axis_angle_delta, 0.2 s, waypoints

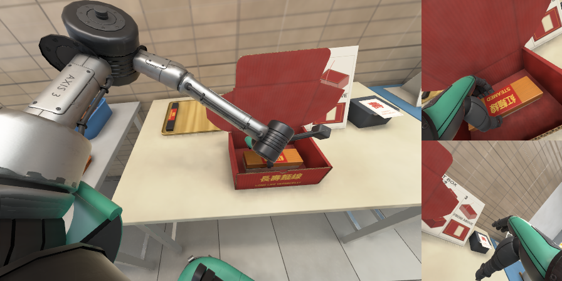R 585 -262 212, 61 18 -78, 75 21 63, 96, tips 15 -12 123, 21 106 124, 4 106 125, -13 107 122, -28 104 102. L 489 55 56, 11 -17 -98, -86 -51 -1, 51, tips 14 -13 124, 20 -79 125, 4 -79 125, -12 -79 121, -27 -88 110. Base. Head 28 38. Camera 147 41 462, 59 38 -72, 47 -88 -8

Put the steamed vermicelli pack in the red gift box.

right position: -0.1 0.0 0.0; thumb: 0.0 0.0 0.0; index: 0.0 0.0 0.0; middle: 0.0 0.0 0.0; ring: 0.0 0.0 0.0; little: 0.0 0.0 0.0
left position: 0.0 0.0 -1.0; rotation: -0.30 -0.95 0.02 0.2; gripper: 3.6; thumb: 0.1 -2.2 -0.3; index: 0.1 1.2 -0.2; middle: 0.0 0.7 -0.1; ring: 0.0 0.2 0.0; little: 0.0 -0.1 -0.1
base: 0.0 0.0 0.0
